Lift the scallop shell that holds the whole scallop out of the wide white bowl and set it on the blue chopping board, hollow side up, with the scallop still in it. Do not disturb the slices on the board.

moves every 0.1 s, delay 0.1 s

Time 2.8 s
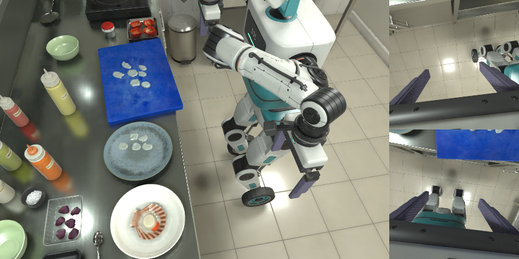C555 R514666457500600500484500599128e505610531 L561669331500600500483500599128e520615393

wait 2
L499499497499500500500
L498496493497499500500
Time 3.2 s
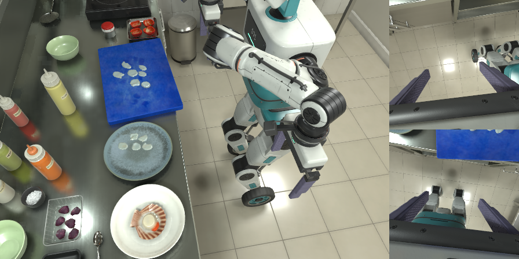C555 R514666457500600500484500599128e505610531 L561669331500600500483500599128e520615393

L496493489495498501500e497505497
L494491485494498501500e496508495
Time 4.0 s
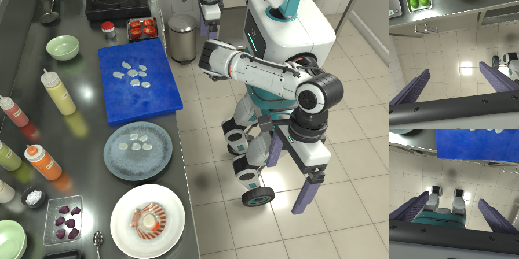C555 R514666457500600500484500599128e505610531 L554657314498596474478525594128e517622389

L475466470483503500500e494520491
L470464472482504500500e494523490
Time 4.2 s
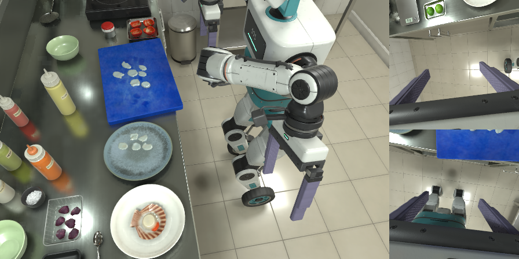C555 R514666457500600500484500599128e505610531 L549650308497592462479537591128e515626387

L464462475481506499500e494526489
L457463479482508497500e495527489
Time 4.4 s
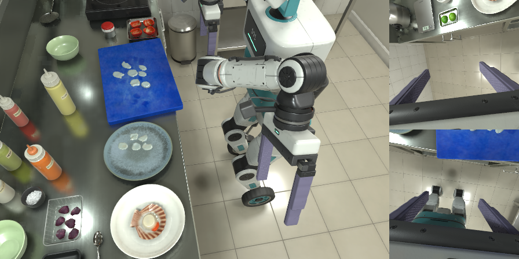C555 R514666457500600500484500599128e505610531 L542641302496586450483549585128e514631384

L449466484482510496500e496528489
L441471490483513494500e497531489
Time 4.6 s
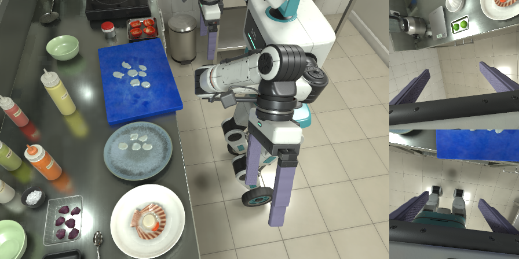C555 R514666457500600500484500599128e505610531 L532633297495579439490561579128e513636382

L433479497485516491500e499532487
L426492505487518489500e500534489
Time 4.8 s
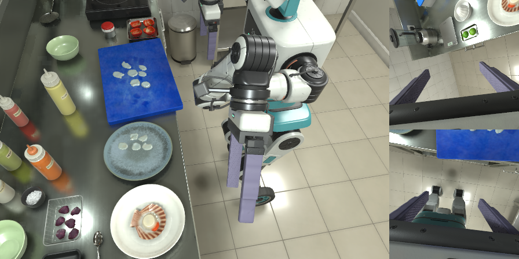C555 R514666457500600500484500599128e505610531 L519627296493571430501570571128e512643379

L421507512490519487500e502535489
L422521518492518485500e504535488
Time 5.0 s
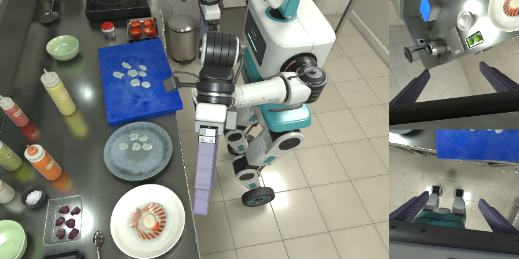C555 R514666457500600500484500599128e505610531 L502627298490565425518575563128e512650377

L431529520494514488500e506531486
L444524518495506496500e508522483
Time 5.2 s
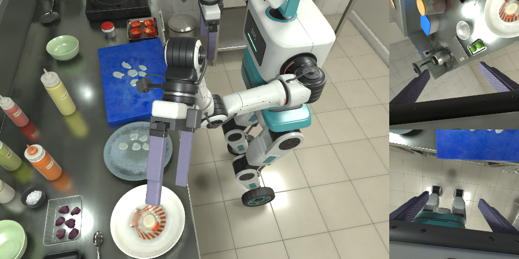C555 R514666457500600500484500599128e505610531 L485632302488562423534576556128e513658374

L461509512494498507500e507510483
L474493506493492516500e507502483
